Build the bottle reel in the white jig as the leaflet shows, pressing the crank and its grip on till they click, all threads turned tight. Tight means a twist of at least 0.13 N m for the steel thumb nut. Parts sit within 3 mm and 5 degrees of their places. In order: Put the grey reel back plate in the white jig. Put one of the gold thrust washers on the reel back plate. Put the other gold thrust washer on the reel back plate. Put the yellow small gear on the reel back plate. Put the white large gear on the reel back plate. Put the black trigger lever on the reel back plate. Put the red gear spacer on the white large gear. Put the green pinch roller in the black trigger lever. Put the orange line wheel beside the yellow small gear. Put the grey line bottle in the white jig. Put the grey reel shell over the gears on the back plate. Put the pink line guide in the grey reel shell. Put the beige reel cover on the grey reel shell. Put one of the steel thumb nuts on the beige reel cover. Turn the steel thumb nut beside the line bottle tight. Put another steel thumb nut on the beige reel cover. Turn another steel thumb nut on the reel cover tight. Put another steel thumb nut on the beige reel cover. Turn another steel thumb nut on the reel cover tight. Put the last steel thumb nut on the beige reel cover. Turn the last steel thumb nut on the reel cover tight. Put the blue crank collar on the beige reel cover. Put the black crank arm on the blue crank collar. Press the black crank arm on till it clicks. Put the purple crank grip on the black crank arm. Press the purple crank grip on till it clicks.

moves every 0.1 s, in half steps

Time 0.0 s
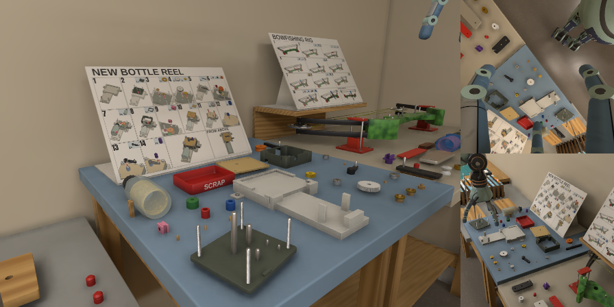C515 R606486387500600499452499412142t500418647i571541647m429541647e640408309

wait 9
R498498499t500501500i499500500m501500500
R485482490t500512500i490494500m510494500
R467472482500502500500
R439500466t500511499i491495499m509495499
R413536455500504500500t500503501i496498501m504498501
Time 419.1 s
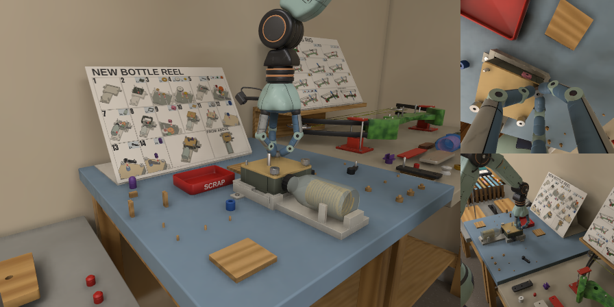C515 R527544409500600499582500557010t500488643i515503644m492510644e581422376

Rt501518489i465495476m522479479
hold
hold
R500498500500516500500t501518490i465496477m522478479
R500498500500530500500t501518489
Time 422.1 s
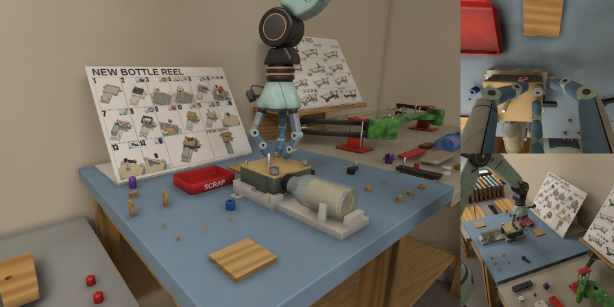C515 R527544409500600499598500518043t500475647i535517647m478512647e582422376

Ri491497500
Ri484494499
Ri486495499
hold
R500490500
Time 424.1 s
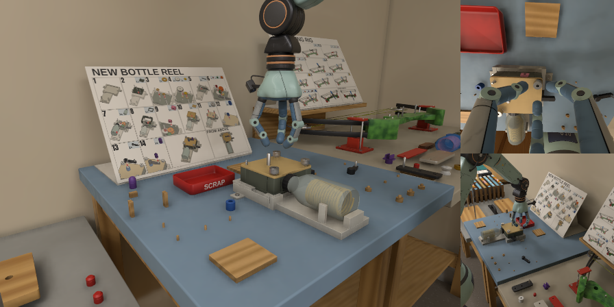C515 R527538409500600499598500518035t500474647i522513647m478513647e584420374

R499502502
hold
hold
hold
hold
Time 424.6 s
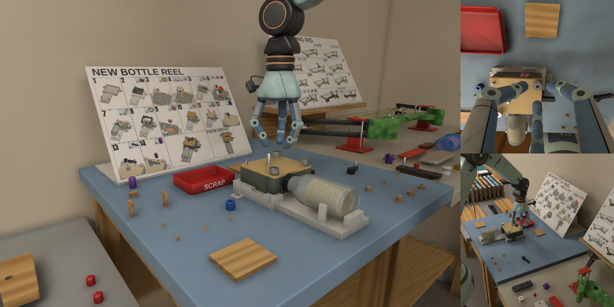C515 R527538409500600499598500518035t500474647i522513647m478513647e584420374

R500492500t500504500i497498500m503498500
R500488500t500505500i495497500m505497500
R500504500t500505500
R500524500t500504499i496497498m504497498
R500522500t500512495i486491493m514492493
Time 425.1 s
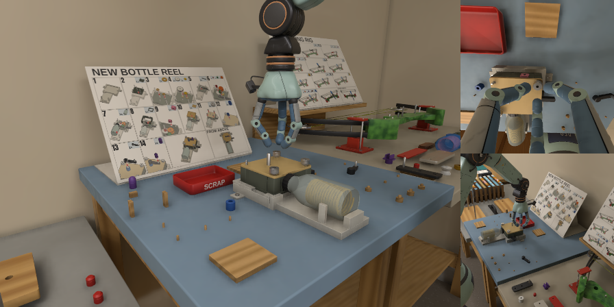C515 R527539409500600499598500518024t500480647i517510647m483510647e584421374

Rt500505498i494496497m506497497
Rt500509496i488494494m512493494
Rt500494503i507504504m493504504
hold
hold
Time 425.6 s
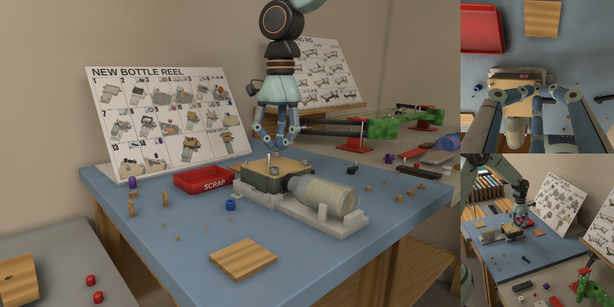C515 R527540409500600499598500518009t500486644i510506643m490506644e583421374

hold
hold
R499504502500458500500t500498500i502501500m498501500
R499506502500416500500
R500508500500400500500t500499500
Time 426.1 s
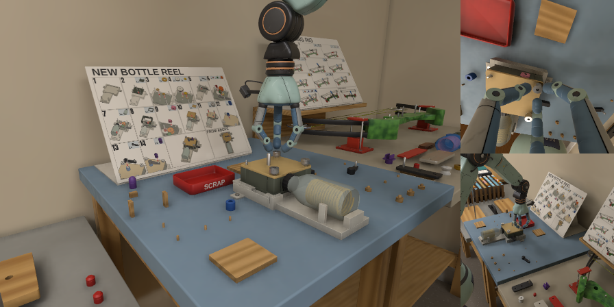C515 R527541409500600499588500547024t500480647i517510646m483510646e583421375

R500510500500404500500
R502514501500426500500
R502516501500452500500
R500512500500476500500
hold
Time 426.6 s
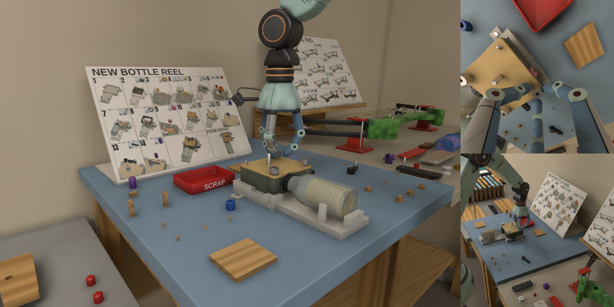C515 R527544409501600499547501588025t500480647i518510646m482510646e581423376

hold
hold
R500500500500500500500t500505500i496498500m504498500
hold
Rt500505500i496498500m504498500
Rt500505500i496498500m504498500
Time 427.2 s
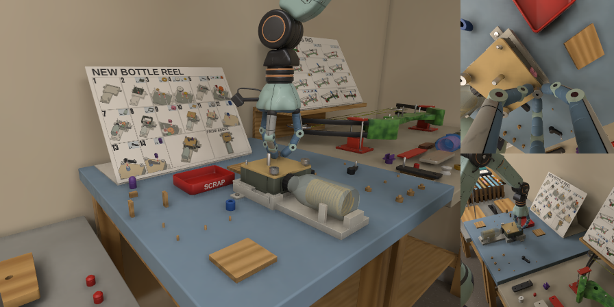C515 R527544409501600499546501589017t500484647i515508647m486508647e581423376

Rt500505500i496498500m504498500
Rt500500499i499500500m502499500
Rt500507496i490494495m509494495
Rt500515491i481489487m518489487
Rt500522488i474485481m525485481
Rt500521488
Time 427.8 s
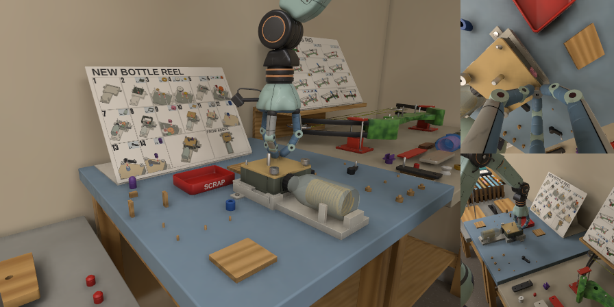C515 R527545409501600499546501589011t500487646i512508646m488506646e581423376

Rm524487483
Ri476485482
Ri476484482
hold
R500498500500502500500
R500498500500516500500
R500498500500532500500
R500498500500540500500
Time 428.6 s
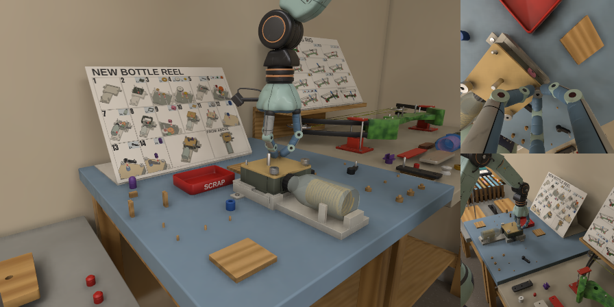C515 R527545409501600499560500580010t500487646i513506646m489506645e581423376

R500498500500542500500
R500500500500542500500
R499500502500542500500i473488481m521486484
R499500502500542500500
R499500502500542500500i470491481m517484486
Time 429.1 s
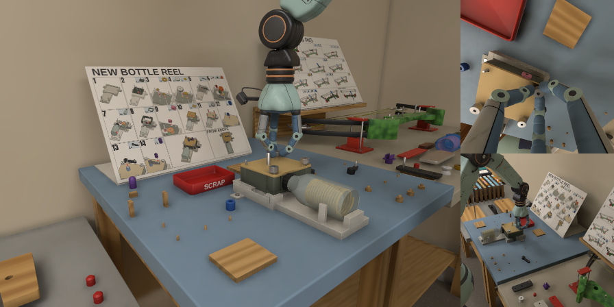C515 R527545409500600499586500551011t500487646i516503646m493509645e581423376

R501498503501542498500
R501498503501540498500i470493482m517481485
R502500501500526500500i472495483m518480483
hold
R503498499500502500500i471498483m517477483
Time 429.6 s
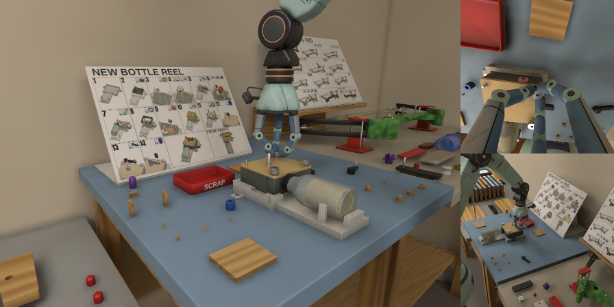C515 R527545409500600499596500529010t500487646i514501645m492511645e581423376

hold
Rt501520488i470499483m516476483
R502500501500510500500
R502500501500522500500t501520488i470500483m515475483
R502498501500518500500t501519489i469501483m515474483
Rt501519489i469502483m515473482
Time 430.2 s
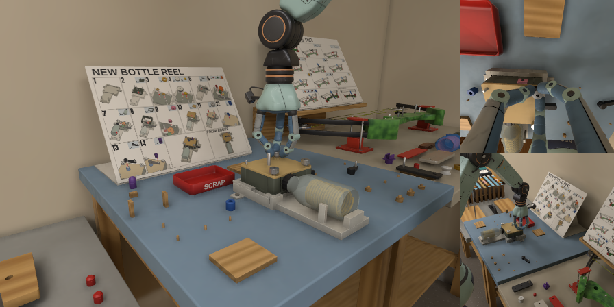C515 R527545409500600499598500519010t500487646i513501645m492511645e581423376

Rt501519489i469503483m515472482
Rt501519489m515471482
R503500499500502500500t501519489i470504484m514470482
R503500499500512500500t502520488m514470481
R503500499501522498500t502520489i469505484m514469481
R502500501501518498500t502520489i469506484
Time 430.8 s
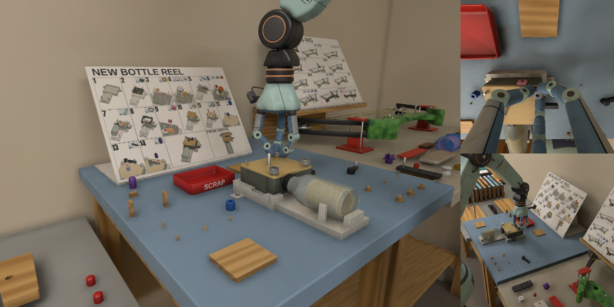C515 R527545409500600500599500511010t500487646i513501645m491511646e581423376

Rt502520488
R503500499498504499500t502520488
Rt502520488i474503486
Rt502522487i493481490m516474483
Rt501518490i494485492m515480486
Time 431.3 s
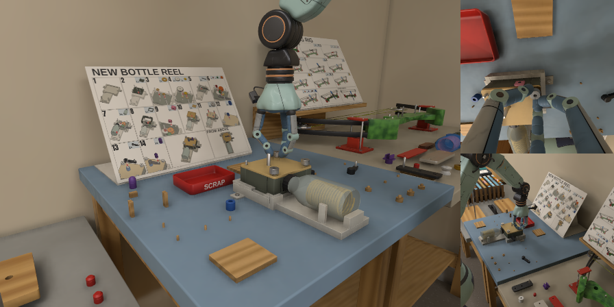C515 R527544410501600499600499507012t500485647i495512640m488508646e581423376

R498500496500498500500t500507497i498495498m506493496
R498500496500494500500t500500499i500503500m500501500
Rt500498500i502503500m498502500
Rt500496500i504503500m496503500
Rt500490500i516503504m493504500
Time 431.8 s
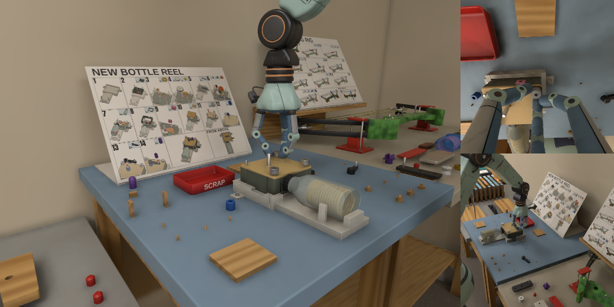C515 R527544409501600499599499510018t500481647i498514640m485509647e581423376

Rt500492500i517504505m493504500
Ri518500505
Rt500499500i513497504m497501500
hold
R499488502502500501500t500501500i505498501e500488500
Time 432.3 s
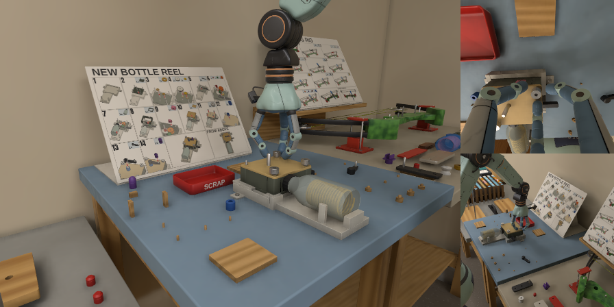C515 R527544409501600499599499510034t500474647i519513646m478513647e581423376

R496470502e497468501
R495458504e493452503
R497462505e490450505
R500476500e490460505
R504494493e493480503
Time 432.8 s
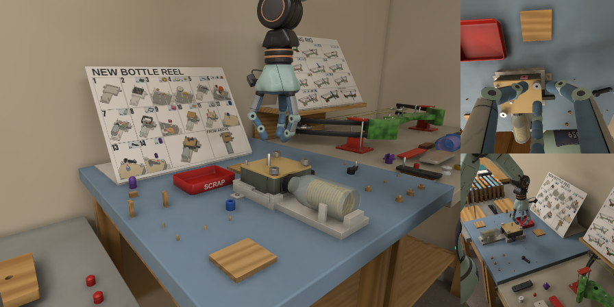C515 R526535410500600500600500510034t500475647i522513646m478513647e580412376

R507504493498500499500
R506502494
hold
hold
R498484522502476501500t500504500i498498500m503498500
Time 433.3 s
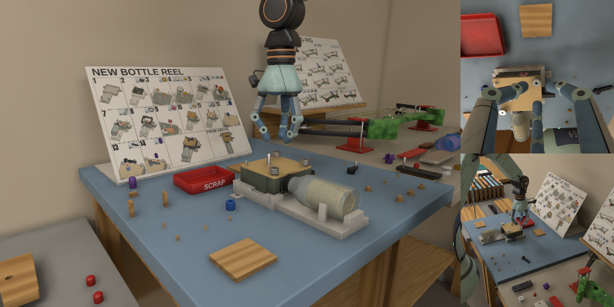C515 R527535409501600499600499510034t500475647i522513646m478513647e579412376

R501472540502448504500t500506498i494496498m506496498
R506480555502430504500t500519491i478487488m523487487
R506494565502420501500t500506498i494496498m507496497
R505500571504416500500t500513494i485491491m516491491
R507502573504414500500t500491505i510506506m489506507
